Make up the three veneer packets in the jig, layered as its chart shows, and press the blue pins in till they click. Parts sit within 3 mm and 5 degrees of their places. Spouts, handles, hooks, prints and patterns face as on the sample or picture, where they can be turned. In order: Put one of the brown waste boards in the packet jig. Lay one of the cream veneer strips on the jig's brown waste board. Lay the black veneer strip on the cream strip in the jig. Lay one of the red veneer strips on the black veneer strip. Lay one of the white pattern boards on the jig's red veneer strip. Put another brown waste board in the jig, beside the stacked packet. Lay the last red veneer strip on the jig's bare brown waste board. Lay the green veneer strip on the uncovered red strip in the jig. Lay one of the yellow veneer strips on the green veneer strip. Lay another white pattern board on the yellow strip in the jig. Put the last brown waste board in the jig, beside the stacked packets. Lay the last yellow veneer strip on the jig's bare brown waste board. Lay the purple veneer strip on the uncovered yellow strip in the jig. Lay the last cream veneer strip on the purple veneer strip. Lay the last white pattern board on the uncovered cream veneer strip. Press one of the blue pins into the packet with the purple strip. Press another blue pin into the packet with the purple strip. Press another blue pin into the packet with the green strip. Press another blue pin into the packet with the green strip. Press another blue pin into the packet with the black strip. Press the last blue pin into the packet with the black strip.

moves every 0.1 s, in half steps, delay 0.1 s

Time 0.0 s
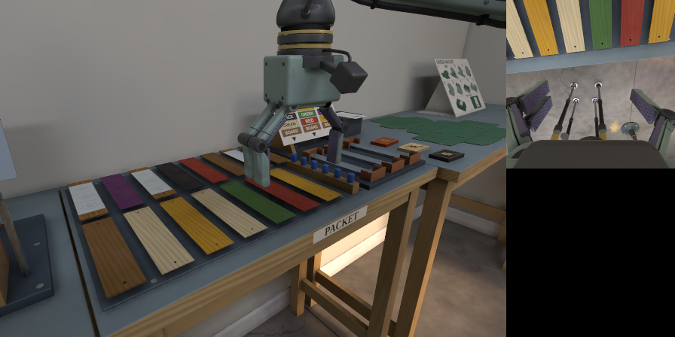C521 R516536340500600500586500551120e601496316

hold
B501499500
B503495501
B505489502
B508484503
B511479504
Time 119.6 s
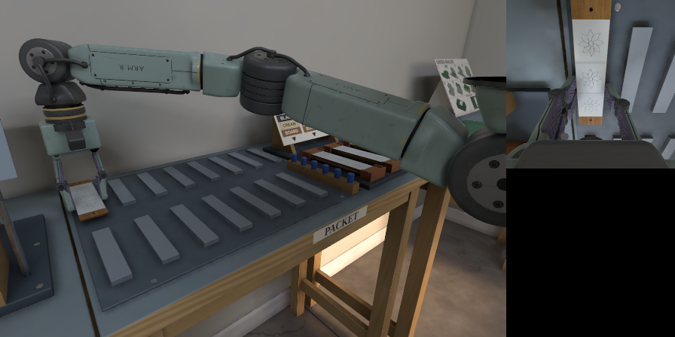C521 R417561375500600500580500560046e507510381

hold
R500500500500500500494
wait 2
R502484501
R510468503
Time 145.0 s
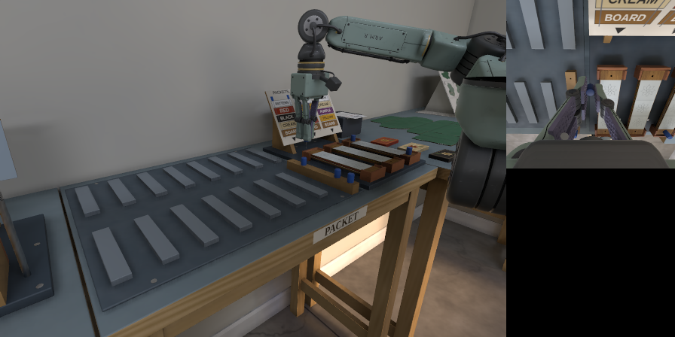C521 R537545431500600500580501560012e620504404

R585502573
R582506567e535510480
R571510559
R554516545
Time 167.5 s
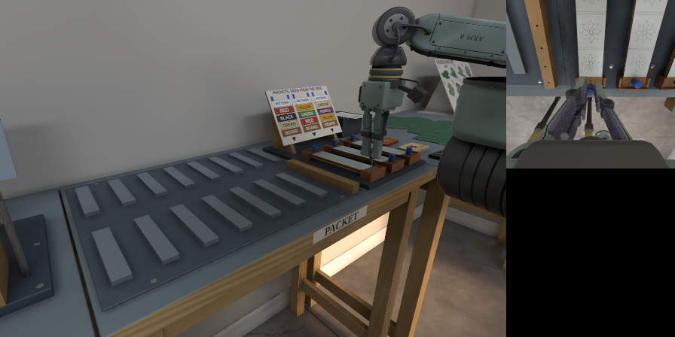C521 R569548403500600500580500560012e652506374

hold
R500506500
R500510500
R500514500
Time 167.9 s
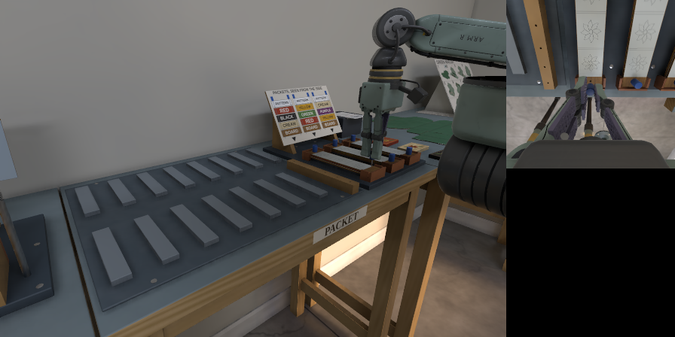C521 R569549403500600500580500561012e652506374

R500514500
R500516500
R500520500
R501522498
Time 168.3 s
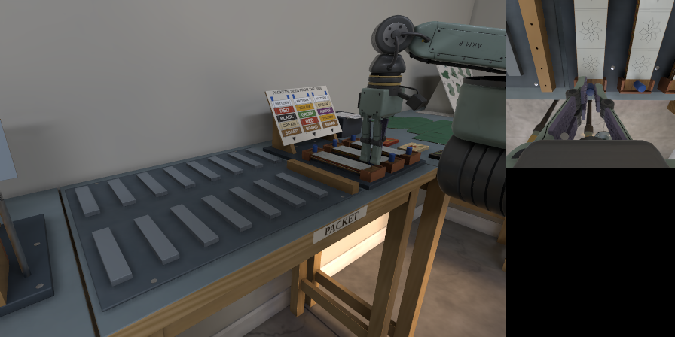C521 R569552403500600500580500561012e653508374

R500526500
R500524500
R500528500
hold
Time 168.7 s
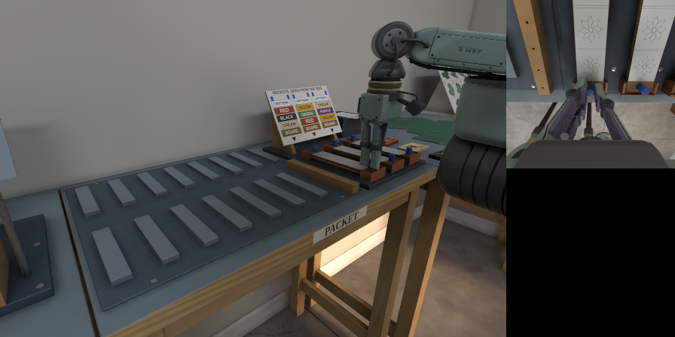C521 R569555403500600501580500561012e653509374

hold
R501508498
R501500498
R500498497
hold
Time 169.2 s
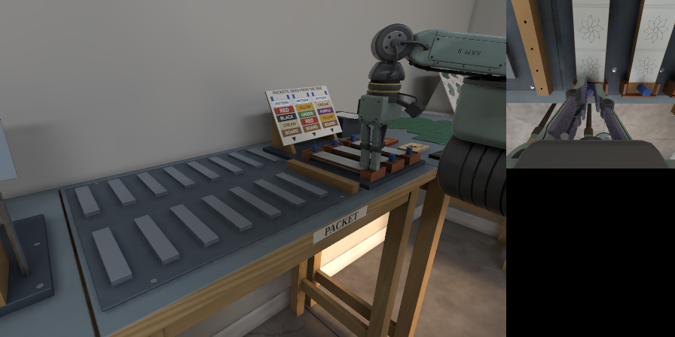C521 R569555403500600501580500561012e653510374

hold
R501498498497500500512
hold
R500500500
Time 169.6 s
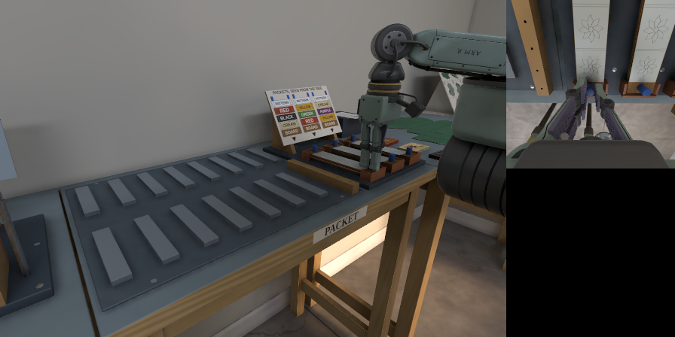C521 R569555403500600500580500561014e653510374

hold
hold
hold
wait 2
R500488500e498488496
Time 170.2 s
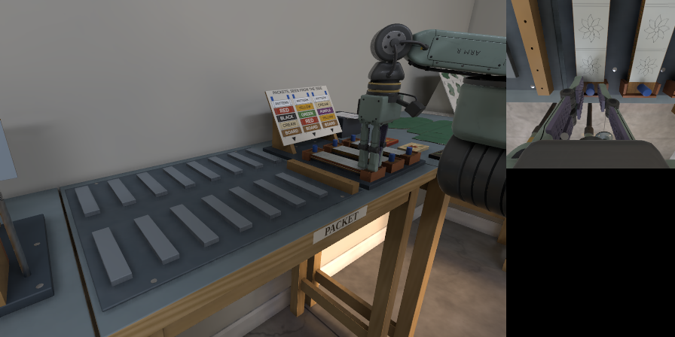C521 R569555403500600500580501560024e653510375

R501472498500500500540
R500448497501500498540
R501430493500500500540
R501424480500500500540
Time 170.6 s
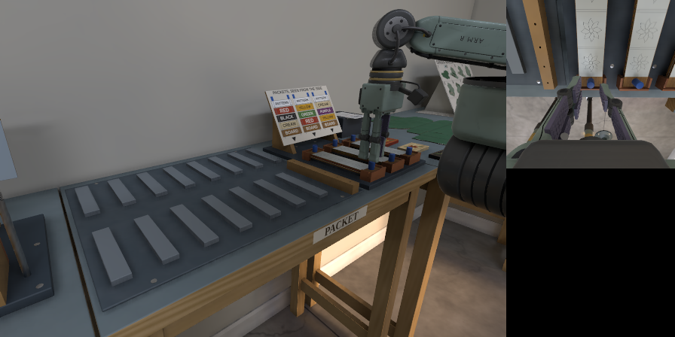C521 R569547403500600500580500560034e652507374

R505432468e498468480
R504450467e499470479
R503474474
R500490487
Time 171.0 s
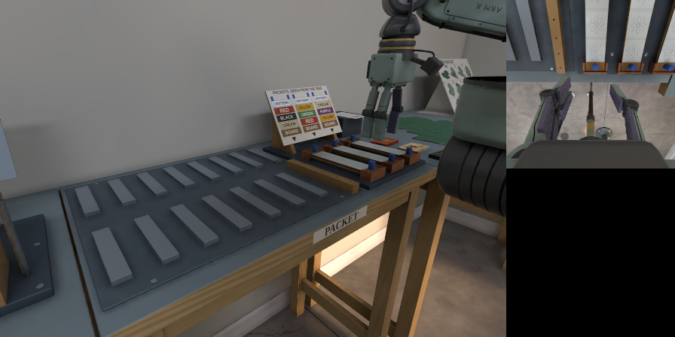C521 R569534396500600500580500560070e652500370

R501496496
hold
hold
hold
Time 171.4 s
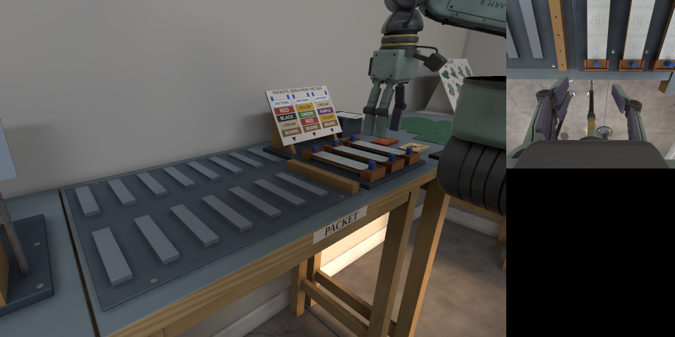C521 R570534396500600500580500560070e652499370

hold
hold
hold
hold
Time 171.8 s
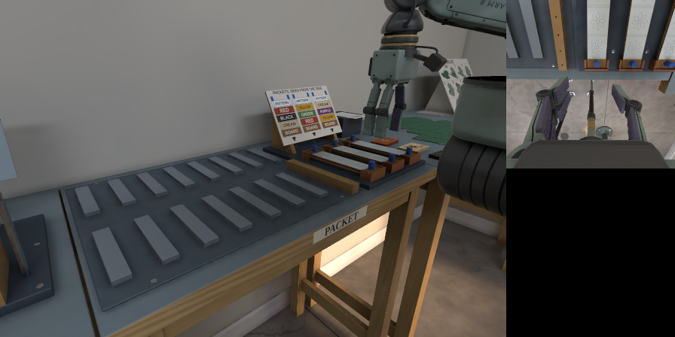C521 R570534396500600500580500560070e652500370

hold
hold
hold
hold
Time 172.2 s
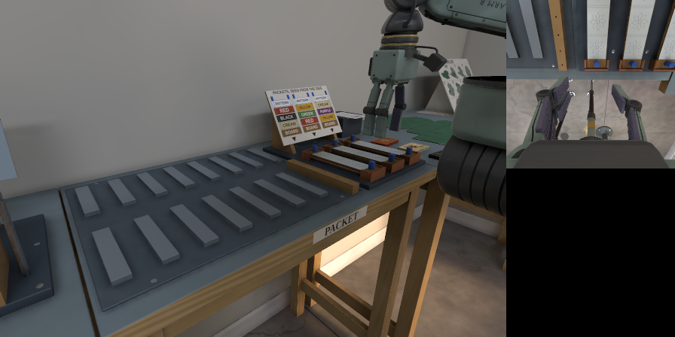C521 R570534396500600500580500560070e652500370

done
